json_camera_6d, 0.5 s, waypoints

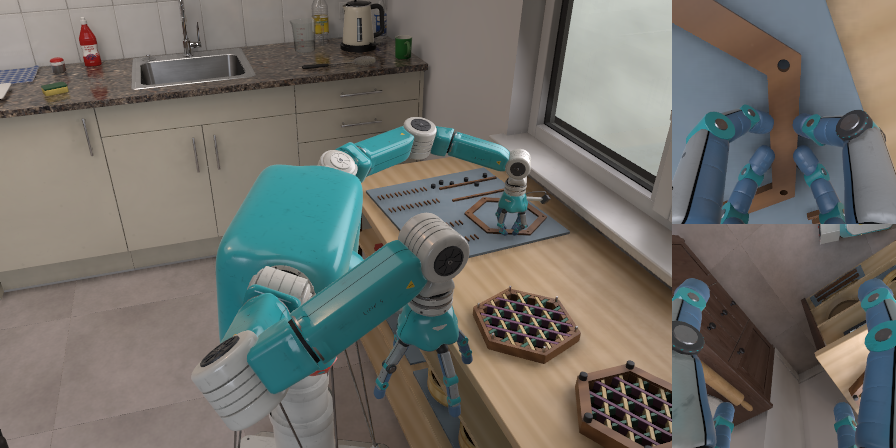R 126 212 870, 3 86 51, 90 -24 36, 126, tips 0 -73 123, 72 0 123, 0 72 123, -72 0 123. L 514 17 1812, 3 86 51, 60 39 -70, 24, tips 0 18 121, 20 0 122, 0 -20 122, -19 0 122. Base. Camera 974, -3 -86 -51
{"right": {"position": [0.126, 0.212, 0.870], "rotation": [-0.432, -0.450, 0.781, 0.901, -0.241, 0.360], "gripper": 0.126, "thumb": [0.000, -0.073, 0.123], "index": [0.072, 0.000, 0.123], "middle": [0.000, 0.072, 0.123], "ring": [-0.072, 0.000, 0.123]}, "left": {"position": [0.514, 0.017, 1.812], "rotation": [0.800, -0.327, 0.503, 0.599, 0.393, -0.698], "gripper": 0.024, "thumb": [0.000, 0.018, 0.121], "index": [0.020, 0.000, 0.122], "middle": [0.000, -0.020, 0.122], "ring": [-0.019, 0.000, 0.122]}, "base": [0.000, 0.000, 0.000]}

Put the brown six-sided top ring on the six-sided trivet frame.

{"right": {"position": [0.126, 0.212, 0.870], "rotation": [-0.432, -0.450, 0.781, 0.901, -0.241, 0.360], "gripper": 0.126, "thumb": [0.000, -0.073, 0.123], "index": [0.072, 0.000, 0.123], "middle": [0.000, 0.072, 0.123], "ring": [-0.072, 0.000, 0.123]}, "left": {"position": [0.512, -0.002, 1.798], "rotation": [0.803, -0.323, 0.500, 0.595, 0.394, -0.700], "gripper": 0.008, "thumb": [0.000, 0.000, 0.110], "index": [-0.009, 0.000, 0.104], "middle": [0.000, 0.008, 0.104], "ring": [0.009, 0.000, 0.104]}, "base": [0.000, 0.000, 0.000]}
